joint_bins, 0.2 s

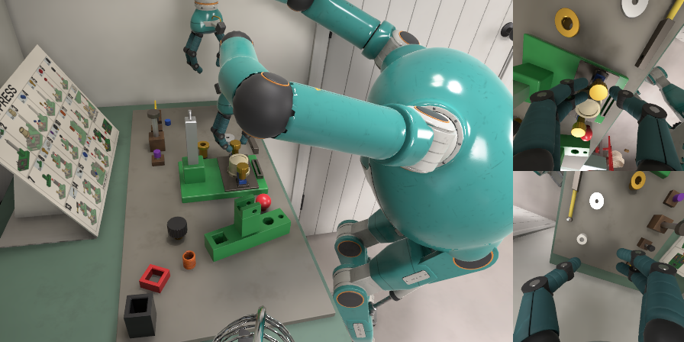R joints 140 42 -83 59 109 -102 -1, 605 -72 207, 0 -1 -100, 65 76 0, 51, tips 0 -35 145, 12 34 146, -12 34 146. L joints 133 64 -87 109 108 -84 118, 476 113 92, 0 0 -100, -70 -72 0, 30, tips 0 24 145, 12 -23 146, -12 -23 146. Torso joints 338. Base. Camera 279 871 599, 14 -78 -61, -97 -22 5

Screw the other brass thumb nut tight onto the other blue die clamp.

128 128 128 128 128 128 128 104 128 128 128 128 128 128 128 128 128 136 128 118 128 132 134 203 61 128 128 128 128 128 128 128 128 128 128 128 128 128
